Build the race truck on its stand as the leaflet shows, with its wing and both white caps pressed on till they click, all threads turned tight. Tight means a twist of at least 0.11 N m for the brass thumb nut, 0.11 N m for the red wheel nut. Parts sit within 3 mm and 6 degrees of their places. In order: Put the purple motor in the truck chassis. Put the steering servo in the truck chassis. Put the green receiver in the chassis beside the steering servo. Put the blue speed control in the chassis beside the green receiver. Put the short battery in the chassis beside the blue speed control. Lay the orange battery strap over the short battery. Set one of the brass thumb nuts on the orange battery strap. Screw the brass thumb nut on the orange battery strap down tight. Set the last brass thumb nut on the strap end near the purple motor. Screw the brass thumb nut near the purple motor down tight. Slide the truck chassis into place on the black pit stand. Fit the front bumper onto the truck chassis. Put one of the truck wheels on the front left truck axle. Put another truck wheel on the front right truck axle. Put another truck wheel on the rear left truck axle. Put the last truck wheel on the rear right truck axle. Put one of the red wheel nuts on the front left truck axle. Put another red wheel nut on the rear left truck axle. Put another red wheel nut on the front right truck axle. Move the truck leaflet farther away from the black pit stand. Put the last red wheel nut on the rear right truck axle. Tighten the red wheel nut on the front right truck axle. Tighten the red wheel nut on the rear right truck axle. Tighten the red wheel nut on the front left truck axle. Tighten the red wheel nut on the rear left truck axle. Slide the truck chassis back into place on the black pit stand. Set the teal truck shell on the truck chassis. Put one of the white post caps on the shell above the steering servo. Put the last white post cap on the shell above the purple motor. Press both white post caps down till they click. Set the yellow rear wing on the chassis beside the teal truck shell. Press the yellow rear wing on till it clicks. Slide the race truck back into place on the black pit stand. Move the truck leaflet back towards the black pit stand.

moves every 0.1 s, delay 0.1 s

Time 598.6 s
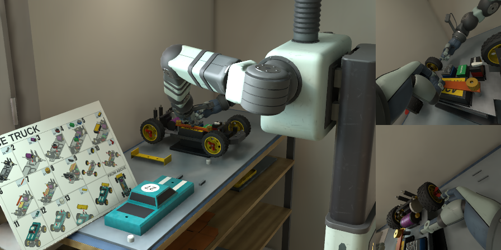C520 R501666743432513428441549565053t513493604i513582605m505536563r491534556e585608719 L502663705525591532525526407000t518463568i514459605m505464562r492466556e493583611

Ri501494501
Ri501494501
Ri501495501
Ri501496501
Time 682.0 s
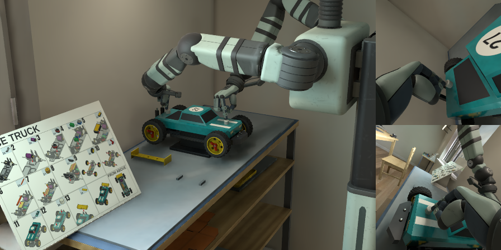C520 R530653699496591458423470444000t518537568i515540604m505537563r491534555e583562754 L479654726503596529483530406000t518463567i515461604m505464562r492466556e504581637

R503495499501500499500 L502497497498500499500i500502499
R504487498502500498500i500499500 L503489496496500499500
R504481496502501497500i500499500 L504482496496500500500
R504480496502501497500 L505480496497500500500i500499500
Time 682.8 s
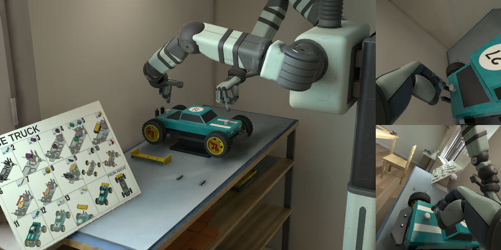C520 R532646698499592460421475444000t518537567i515539604m505537563r491534555e587553752 L480647724504597524484524404000t518463567i515463603m505464562r492466556e505573637

Ri500501500
hold
R501499498i500501500 L502498498
Ri500501500
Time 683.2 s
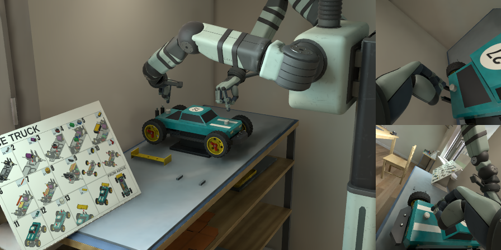C520 R531646698500592460421475444000t518537567i515538604m505537563r491534555e587553752 L480647725504597524484524404000t518463567i515463603m505464562r492466556e505573637

R500500498
Ri499502501
hold
hold
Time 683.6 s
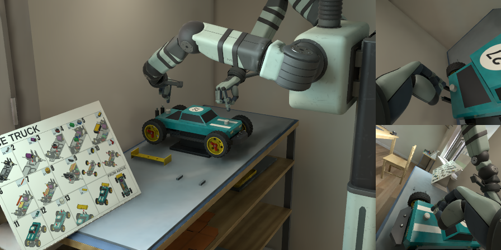C520 R531646698499592460421475444000t518537567i515538604m505537563r491534555e586553752 L480647724504597524484524404000t518463567i515463603m505464562r492466556e505573637

R501506499 L502506499
R501513499 L502513499
R501516500 L501516499
R501515500 L500514499
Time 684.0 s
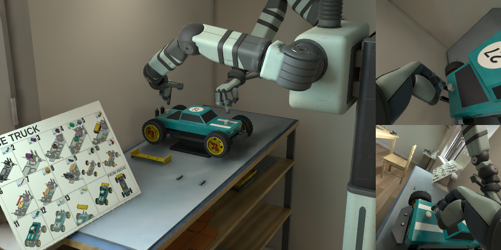C520 R531649698499592460421475444000t518537567i515539604m505537563r491534555e584556752 L481650724504597524484524404000t518463567i515463603m505464562r492466556e505576637

R501511499 L501510498500499500500
R501508499 L502508498
R502506499 L501507497
R502509500 L501509497
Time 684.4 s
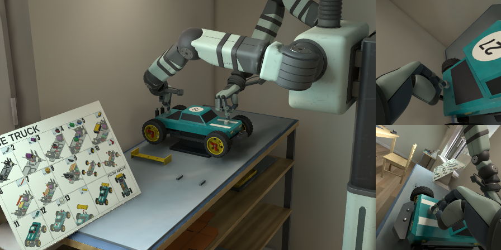C520 R531653698499592460421475444000t518537567i515539604m505537563r491534555e583559753 L481654724504597524484525404000t518463567i515463603m505464562r492466556e504578638

R502512500i500502501 L500512497i499498501
R503514501 L500514497
Li499496501
hold
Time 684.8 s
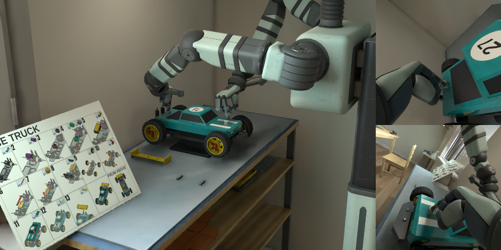C520 R531653698497591460422473444000t518537567i515539604m505537563r491534555e583560753 L481654724504597526484526405000t518463567i515463604m505464562r492466556e504579638

Ri499502501 Li499496501
Li498492502
Ri499503501
L500509498
Ri499504501 L501504498i498492502
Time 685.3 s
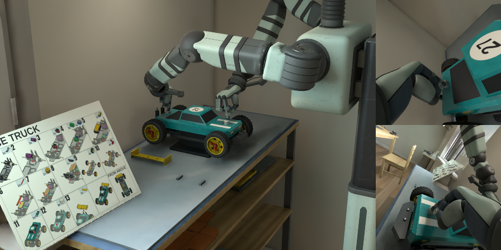C520 R531653698497591460422473444000t518537567i515539604m505537563r491534555e583560753 L481654724504597526484526405000t518463567i515462604m505464562r492466556e504579638

L501500500i499494502
R503514501 L501497501i499494502
Ri499503501 L501497502
L500498503i499498500
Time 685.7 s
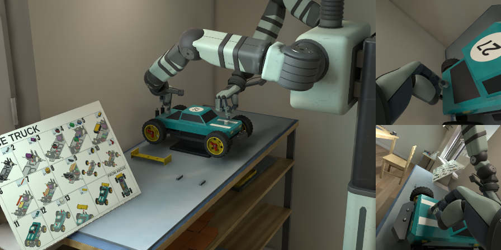C520 R531653698498591459422473444000t518537567i515538604m505537563r491534555e583560753 L481653724504597524485524404000t518463567i514456606m505464562r492466556e504577638

Ri499504501 L500500503i500503499
L500503501i501504499
L499504500i501504499
L499505499i500501500
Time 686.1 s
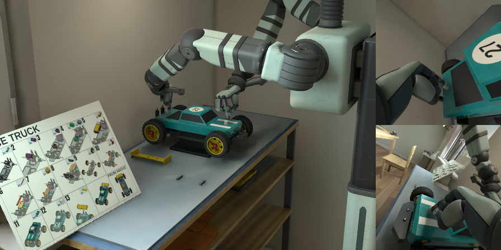C520 R531653698498591459422473444000t518537567i515538604m505537563r491534555e583560753 L481653725504597524485524404000t518463567i514457605m505464562r492466556e505578638

L499507499i500502499
Ri499504501 L498509498
L497512498i500502499
Ri499505501 L497514498i500499500
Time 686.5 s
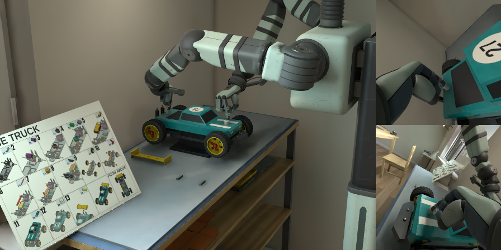C520 R531653698497591459422473444000t518537567i515539604m505537563r491534555e583560753 L481654725504597525484526405000t518463567i514459605m505464562r492466556e505580639

L497514497498500500500
hold
Ri499505501 Li499498501
Li500503499
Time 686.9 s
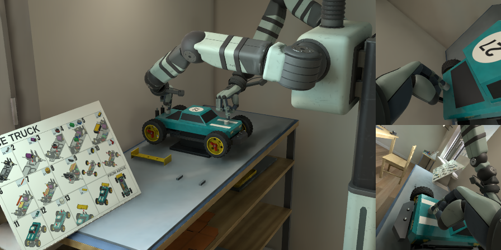C520 R531653698497591459422473444000t518537567i515539604m505537563r491534555e583560753 L481654726504597526484526405000t518463567i514458605m505464562r492466556e505580639

hold
R502515501 L496516497i500502499
R502516500 L495519497i500501500
R502517500 L494522496
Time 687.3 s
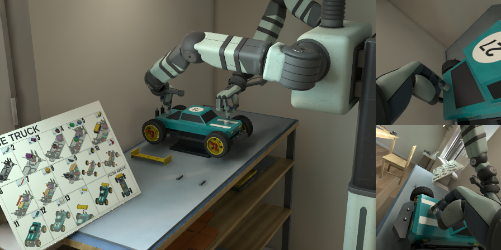C520 R531653698497591459422472444000t518537567i515540604m505537563r491534555e583561753 L481654726504596526483526405000t518463567i514460604m505464562r492466556e505581639

R502519500i499506501 L493525496i500501500
R502520501i499506501 L492527496i500502499
L492529497
R501521500i499507501 L492530496
